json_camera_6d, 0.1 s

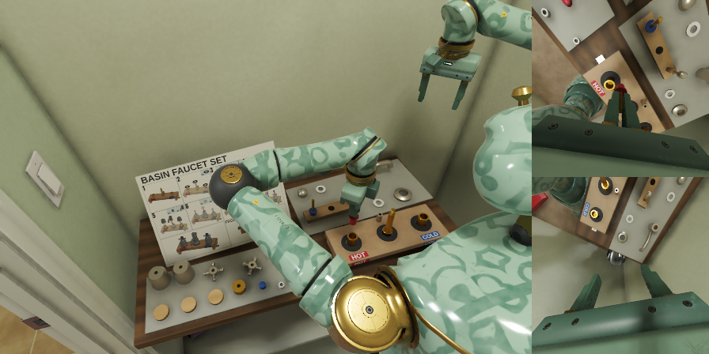R 433 -193 805, 11 71 70, -80 -36 48, 70. L 229 85 829, 10 70 70, 51 -64 57, 7. Base. Camera 1675, -10 -71 -70
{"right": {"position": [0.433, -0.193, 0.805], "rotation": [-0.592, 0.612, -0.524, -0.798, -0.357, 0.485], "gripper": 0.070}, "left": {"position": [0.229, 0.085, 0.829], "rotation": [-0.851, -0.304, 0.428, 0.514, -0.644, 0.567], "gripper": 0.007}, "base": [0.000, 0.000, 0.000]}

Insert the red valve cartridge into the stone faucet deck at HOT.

{"right": {"position": [0.433, -0.193, 0.805], "rotation": [-0.592, 0.613, -0.523, -0.798, -0.357, 0.485], "gripper": 0.070}, "left": {"position": [0.237, 0.099, 0.801], "rotation": [-0.851, -0.299, 0.432, 0.515, -0.639, 0.571], "gripper": 0.000}, "base": [0.000, 0.000, 0.000]}
